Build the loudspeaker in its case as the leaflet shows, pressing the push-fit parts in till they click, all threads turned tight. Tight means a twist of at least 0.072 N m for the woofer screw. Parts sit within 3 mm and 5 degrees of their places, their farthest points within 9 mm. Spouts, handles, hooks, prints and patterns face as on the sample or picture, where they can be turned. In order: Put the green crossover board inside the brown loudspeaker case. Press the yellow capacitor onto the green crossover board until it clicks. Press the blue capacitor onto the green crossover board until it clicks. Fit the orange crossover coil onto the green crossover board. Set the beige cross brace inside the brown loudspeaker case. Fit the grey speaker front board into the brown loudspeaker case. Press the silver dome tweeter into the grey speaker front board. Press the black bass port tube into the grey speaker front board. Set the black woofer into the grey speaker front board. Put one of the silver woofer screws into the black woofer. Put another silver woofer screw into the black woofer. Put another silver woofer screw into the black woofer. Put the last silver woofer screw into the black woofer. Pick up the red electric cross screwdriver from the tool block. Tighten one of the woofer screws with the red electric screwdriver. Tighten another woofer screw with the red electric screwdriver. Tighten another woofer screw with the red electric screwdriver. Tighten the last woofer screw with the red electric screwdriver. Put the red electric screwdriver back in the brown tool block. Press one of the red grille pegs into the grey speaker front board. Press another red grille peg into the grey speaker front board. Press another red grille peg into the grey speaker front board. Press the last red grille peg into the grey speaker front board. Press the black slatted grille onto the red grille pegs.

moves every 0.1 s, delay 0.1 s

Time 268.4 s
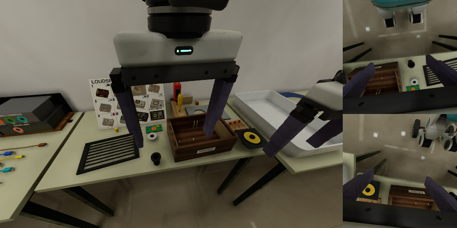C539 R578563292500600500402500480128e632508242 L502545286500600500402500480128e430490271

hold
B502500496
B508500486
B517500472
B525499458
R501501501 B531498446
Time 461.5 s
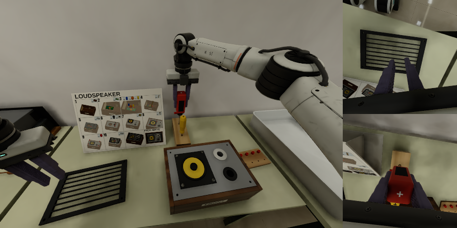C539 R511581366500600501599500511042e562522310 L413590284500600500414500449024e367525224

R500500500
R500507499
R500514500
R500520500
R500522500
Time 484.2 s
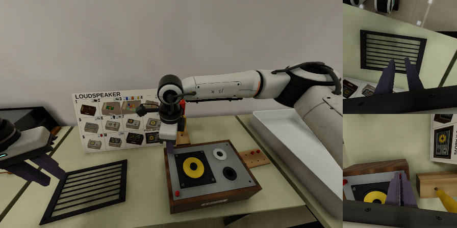C539 R499599314499600500510500599004e574527311 L413590284500600500414500449024e367526225

R501521500
hold
R501520500499500499500
hold
R501518500
R500509500
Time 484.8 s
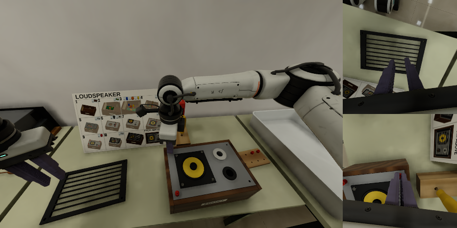C539 R499600314499600501510499599004e574527311 L413590284500600500414500449024e367526225

R500500500
R500498500
hold
hold
hold
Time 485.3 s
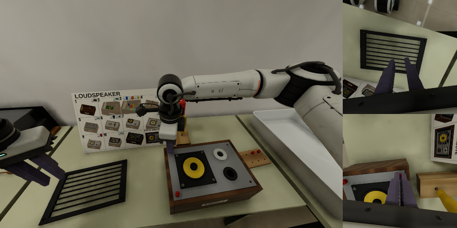C539 R499599314500600500510500599004e574527310 L413590284500600500414500449024e367525224

R500499500
R500500500500500500510
hold
hold
hold
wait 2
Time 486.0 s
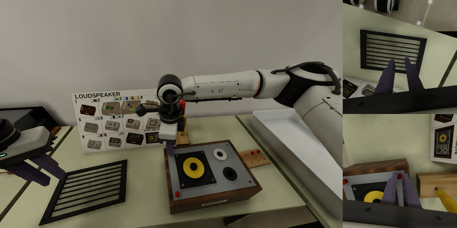C539 R499599314500600500510500599014e574527310 L413590284500600500414500449024e367525225

R501500500
R501496500
R503492500
R509489501500499500500
R516487502500499500504e516490495
R526487504500498500500
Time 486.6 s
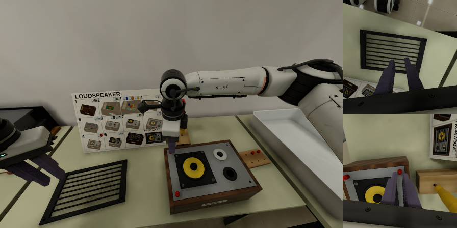C539 R502595314500600500510500600014e576526309 L413590284500600500414500449024e367525225

R535489505500497500500
R544493506500497500500
R549497507500497500500
R551499507500497499500
R551500507499497499500
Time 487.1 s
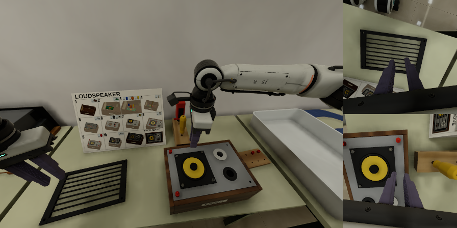C539 R524591317499600500504500600018e596524302 L413590284500600500414500449024e367525225

R551501507499497499500
R551502507500496499500
R551505507500496499500e533505470
R550508507500497500500
R549512507500497500500
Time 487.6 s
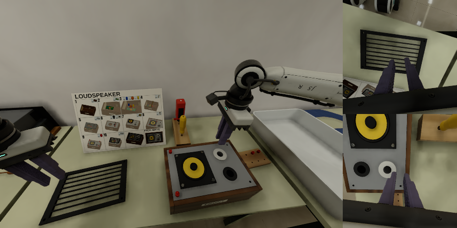C539 R552593321500600500498500600018e616528288 L413590284500600500414500449024e367525225

R548516507500497499500
R548517507500497499500
R548517506500497499500
R548518507500497499500
R547518507500497500500
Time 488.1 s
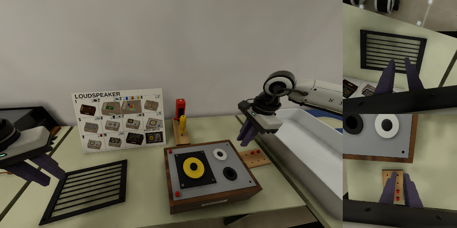C539 R578601325500600499492501600018e629534271 L413590284500600500414500449024e367525225

R544519506500497500500
R539520505501497499500
R530519504
R521516503500499500500
R513512502500499500500
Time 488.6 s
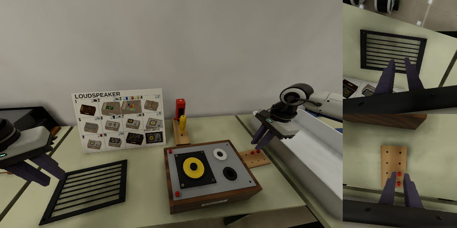C539 R599611328500600500487500599018e633537262 L413590284500600500414500449024e367525225

R506509501
hold
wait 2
R500500500
R500501500
R500506500
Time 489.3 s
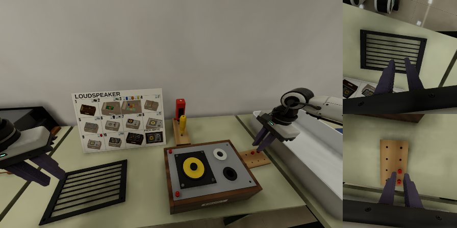C539 R601615328500600500487500599018e634537261 L413590284500600500414500449024e367525225

R499511500
R499516500
R500519500
R500515500
R500509500
